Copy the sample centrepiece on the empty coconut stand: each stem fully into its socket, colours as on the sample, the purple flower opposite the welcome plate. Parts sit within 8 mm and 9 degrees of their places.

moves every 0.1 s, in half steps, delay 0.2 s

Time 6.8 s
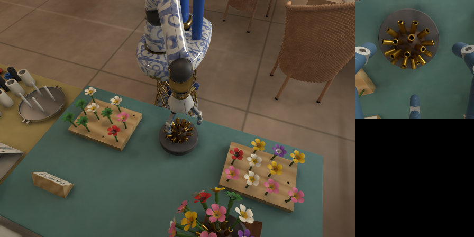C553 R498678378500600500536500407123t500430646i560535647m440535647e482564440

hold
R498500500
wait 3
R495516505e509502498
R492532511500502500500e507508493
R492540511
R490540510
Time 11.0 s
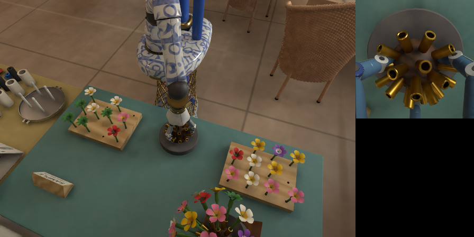C553 R495702382500600500535500406076t500456647i540525647m460524647e484573430

Rt500510498i489492498m511492498
Rt500507499i493495499m508494499
R496494499
R496492499500496500500
R496492499500488500500t500509499i491493499m510493499
R496492499500476500500t500510498i490492498m511492498
R494492499500460500500t500511498i489491498m513492497
R496492499498448502500t500512498i489490498m516493497
R498494498498442502500t500513498i489489498m518493497
R500494498500442500500t500514497i489488497m520493496
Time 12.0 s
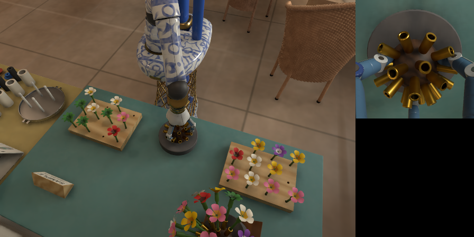C553 R494702382500600501552500415075t500456647i536526647m457521647e482573430

R498494500500442500500t500515497i488487497m521493496
R498494500500440500500t500516496i488486496m523492495
R500494502500440502500t500517496i487486496m524491495
R502494502500442502500
R502494502500442500500t500512498i493489498m518495497
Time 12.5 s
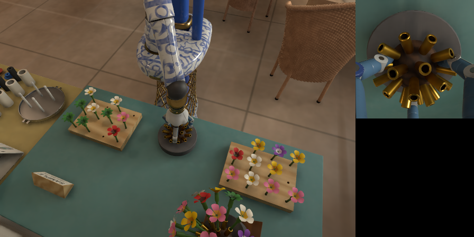C553 R494702382500600500587500450074t500456647i534527647m456520647e477574429

R500494502500442500500t500508499i498492499m513498498
R498494502500442502500
R500494500500440502500t500509498i497491498m515497498
R500494500498440500500t500510498i495490498m516496498
R500494500498442500500t500511498i494489498m517496498
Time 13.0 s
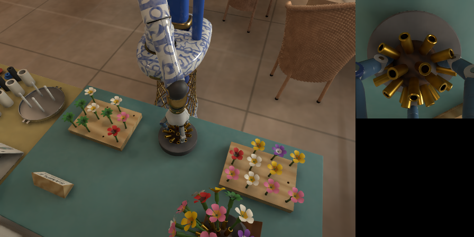C553 R494702382500600501600500497075t500456647i534527646m455520647e472575428

R500494502500442502500t500512498i493488498m519495497
R500494502500444502500t500513498i492488498m520494497
R500494502500452500500t500514497i491487497m521493496
R500494502500464500500i489486497m522493496
R500494502500478500500t500515497i488486497m523492496
